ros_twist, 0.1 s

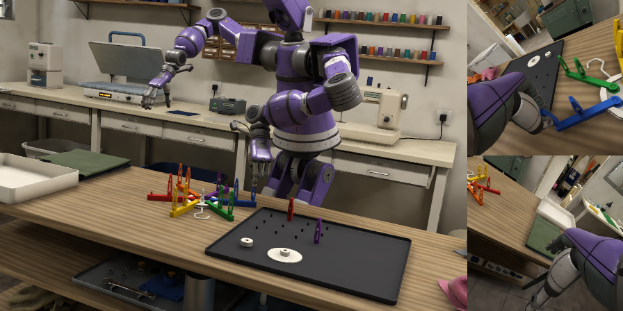R 371 -390 222, 0 0 -100, 95 30 0, 96, tips 15 -12 123, 21 106 124, 4 106 125, -13 107 122. L 400 258 79, 3 2 -100, -49 -87 -3, 0, tips 14 -35 124, 16 -55 126, 6 -45 63, -10 -38 59. Base. Camera 1404 1348 489, -63 -75 -22, -78 62 9

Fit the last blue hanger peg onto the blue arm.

right_twist: {linear: {x: 0.000, y: 0.000, z: 0.000}, angular: {x: 0.00, y: 0.00, z: 0.00}}
right_gripper: {position: 0.096}
right_thumb: {thumb_x: 0.000, thumb_y: 0.000, thumb_z: 0.000}
right_index: {index_x: 0.000, index_y: 0.000, index_z: 0.000}
right_middle: {middle_x: 0.000, middle_y: 0.000, middle_z: 0.000}
right_ring: {ring_x: 0.000, ring_y: 0.000, ring_z: 0.000}
left_twist: {linear: {x: 0.002, y: 0.000, z: -0.035}, angular: {x: 0.00, y: 0.00, z: 0.00}}
left_gripper: {position: 0.000}
left_thumb: {thumb_x: 0.000, thumb_y: 0.000, thumb_z: 0.000}
left_index: {index_x: 0.000, index_y: 0.000, index_z: 0.000}
left_middle: {middle_x: 0.000, middle_y: 0.000, middle_z: 0.000}
left_ring: {ring_x: 0.000, ring_y: 0.000, ring_z: 0.000}
cmd_vel: {linear: {x: 0.000, y: 0.000}, angular: {z: 0.00}}
